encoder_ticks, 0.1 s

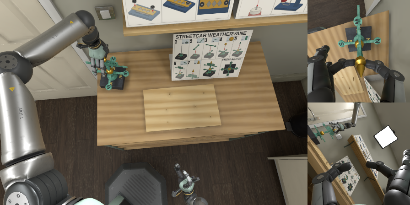R joints 16 14 -59 32 -43 104 -9, 388 -57 949, 36 69 62, -7 -65 76, 32, tips 0 -26 129, 23 102 129, 0 24 131, -23 103 129. L joints 110 62 -131 68 -70 18 -58, 530 586 1098, 2 -2 -100, 89 46 1, 19, tips 0 23 128, 23 -78 145, 0 -14 130, -23 -78 145. Torso joints 926. Base. Camera 335 71 1960, 21 19 -96, 66 -75 -1
2230,2212,1374,2409,1564,3230,1950,32,0,-26,129,23,102,129,0,24,131,-23,103,129,3296,2759,560,2819,1249,2249,1392,19,0,23,128,23,-78,145,0,-14,130,-23,-78,145,926,0,0,2048

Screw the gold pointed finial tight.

2230,2212,1374,2409,1563,3230,1949,32,0,-26,129,23,103,129,0,24,131,-23,103,129,3292,2757,559,2808,1250,2259,1091,4,0,15,125,23,-78,145,0,-2,123,-23,-78,145,926,0,0,2048
